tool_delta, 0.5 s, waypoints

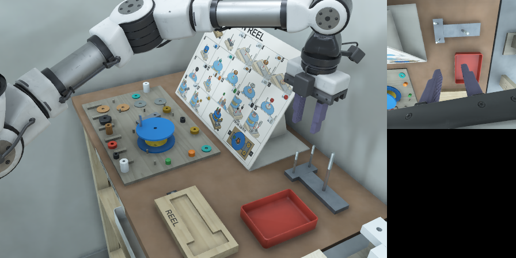R 228 448 652, -1 100 0, 60 1 -80, 36. Base. Camera 1503, 0 58 81, 100 0 0

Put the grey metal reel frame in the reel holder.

R549549543499501501500 B500500500
